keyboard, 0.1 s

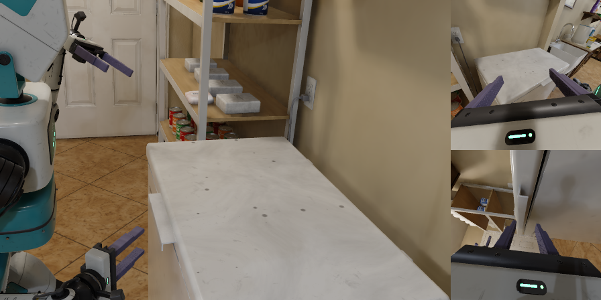R -171 678 943, 41 0 91, -1 100 0, 52. L -314 367 1405, 83 34 -44, -35 -31 -88, 128. Camera 1479, 3 40 92, 100 -7 0

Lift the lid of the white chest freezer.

R> d11 r5 w1
